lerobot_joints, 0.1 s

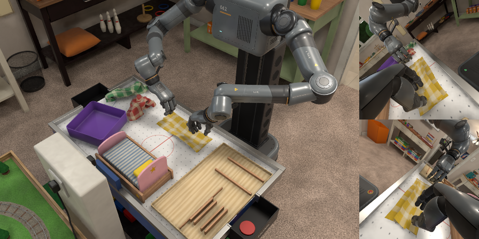R joints 25 48 -37 115 78 -71 -41, 471 -94 80, -1 0 -100, 1 100 0, 24, tips 17 27 123, 25 67 125, 6 67 125, -14 67 121. L joints 37 63 -51 116 91 -57 -43, 474 117 82, 1 0 -100, 1 100 0, 24, tips 17 -27 124, 25 -67 124, 6 -67 124, -14 -67 121. Torso joints 629. Base. Camera 1203 753 1070, -50 -52 -69, -70 72 -4
{"right_j1.pos": 25.1, "right_j2.pos": 47.7, "right_j3.pos": -36.7, "right_j4.pos": 114.9, "right_j5.pos": 78.0, "right_j6.pos": -71.0, "right_j7.pos": -40.6, "right_grip.pos": 25, "right_thumb_x.pos": 16.8, "right_thumb_y.pos": 26.6, "right_thumb_z.pos": 123.4, "right_index_x.pos": 25.3, "right_index_y.pos": 67.0, "right_index_z.pos": 124.8, "right_middle_x.pos": 5.6, "right_middle_y.pos": 67.4, "right_middle_z.pos": 124.7, "right_ring_x.pos": -14.4, "right_ring_y.pos": 67.0, "right_ring_z.pos": 121.2, "left_j1.pos": 37.1, "left_j2.pos": 62.6, "left_j3.pos": -51.4, "left_j4.pos": 115.7, "left_j5.pos": 91.1, "left_j6.pos": -57.2, "left_j7.pos": -43.2, "left_grip.pos": 25, "left_thumb_x.pos": 16.9, "left_thumb_y.pos": -26.6, "left_thumb_z.pos": 123.7, "left_index_x.pos": 25.4, "left_index_y.pos": -67.2, "left_index_z.pos": 124.5, "left_middle_x.pos": 5.6, "left_middle_y.pos": -67.4, "left_middle_z.pos": 124.3, "left_ring_x.pos": -14.4, "left_ring_y.pos": -67.3, "left_ring_z.pos": 120.8, "t1.pos": 628.8, "forward.pos": 0.0, "left.pos": 0.0, "turn_left.pos": 0.0}

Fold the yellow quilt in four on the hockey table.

{"right_j1.pos": 25.1, "right_j2.pos": 47.8, "right_j3.pos": -36.7, "right_j4.pos": 114.9, "right_j5.pos": 77.9, "right_j6.pos": -71.0, "right_j7.pos": -40.5, "right_grip.pos": 25, "right_thumb_x.pos": 16.8, "right_thumb_y.pos": 26.7, "right_thumb_z.pos": 123.4, "right_index_x.pos": 25.4, "right_index_y.pos": 66.9, "right_index_z.pos": 124.8, "right_middle_x.pos": 5.6, "right_middle_y.pos": 68.0, "right_middle_z.pos": 124.6, "right_ring_x.pos": -14.7, "right_ring_y.pos": 67.1, "right_ring_z.pos": 121.2, "left_j1.pos": 37.1, "left_j2.pos": 62.6, "left_j3.pos": -51.4, "left_j4.pos": 115.7, "left_j5.pos": 91.0, "left_j6.pos": -57.1, "left_j7.pos": -43.2, "left_grip.pos": 37, "left_thumb_x.pos": 16.9, "left_thumb_y.pos": -10.6, "left_thumb_z.pos": 125.7, "left_index_x.pos": 27.4, "left_index_y.pos": -85.2, "left_index_z.pos": 127.5, "left_middle_x.pos": 5.6, "left_middle_y.pos": -51.4, "left_middle_z.pos": 111.3, "left_ring_x.pos": -13.4, "left_ring_y.pos": -55.3, "left_ring_z.pos": 113.8, "t1.pos": 628.8, "forward.pos": -0.1, "left.pos": 0.0, "turn_left.pos": 0.0}
